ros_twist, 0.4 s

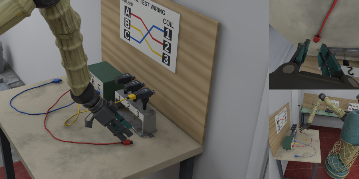R 766 -493 61, 43 -49 -76, 75 66 0, 36. Camera -254 -1248 961, 71 50 -49, 58 -81 2

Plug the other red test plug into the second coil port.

twist: {linear: {x: 0.008, y: -0.004, z: -0.053}, angular: {x: 0.00, y: 0.00, z: 0.02}}
gripper: {position: 0.036}
